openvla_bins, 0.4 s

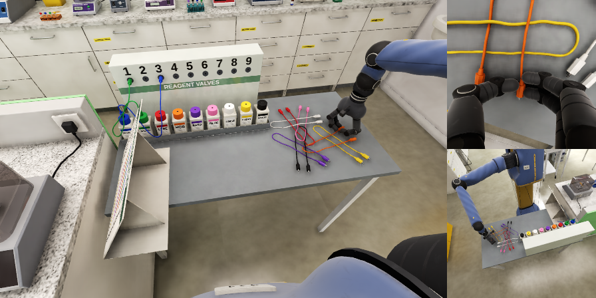R 537 -87 989, 1 64 77, -55 -64 54, 5, tips 0 -16 157, 15 10 159, -15 14 159. Base. Camera 1509, -1 -64 -77

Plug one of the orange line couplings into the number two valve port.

128 120 119 128 128 128 0 128 128 128 128 128 128 128 128 128 128 128 128
